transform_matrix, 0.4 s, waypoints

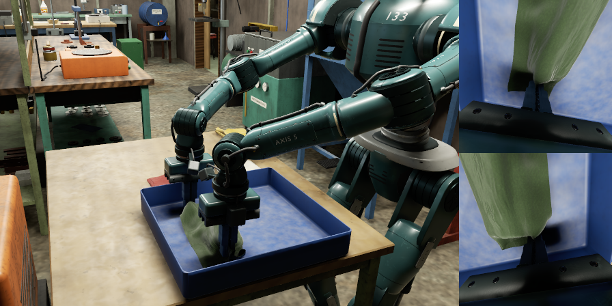R 564 -87 24, 2 -1 -100, 100 -5 3, 3. L 568 129 28, 3 1 -100, -100 8 -3, 4. Base. Camera 891 757 518, -43 -83 -37, -89 45 2
right matrix: 0.052 0.998 0.025 0.564 0.999 -0.052 -0.009 -0.087 -0.007 0.025 -1.000 0.024; gripper: 0.003
left matrix: -0.084 -0.996 0.034 0.568 -0.996 0.084 0.006 0.129 -0.009 -0.034 -0.999 0.028; gripper: 0.004
base: 0.000 0.000 0.000

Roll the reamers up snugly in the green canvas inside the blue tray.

right matrix: 0.052 0.998 0.026 0.565 0.999 -0.052 -0.010 -0.087 -0.008 0.027 -1.000 0.025
left matrix: -0.083 -0.996 0.035 0.568 -0.996 0.084 0.006 0.129 -0.009 -0.035 -0.999 0.030
